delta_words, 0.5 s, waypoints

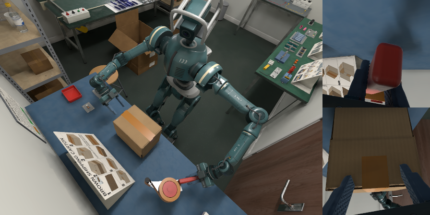R -172 839 544, 63 63 -46, 50 12 86, 70. L 254 893 147, -70 69 -17, 19 -5 -98, 22. Base. Camera 1019, 9 82 56, 99 -11 0

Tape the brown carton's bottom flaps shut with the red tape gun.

R down 64 near 1 tipaway 2 cw 10 tipright 9 L right 4 down 78 near 3 tipaway 2 ccw 6 close 21
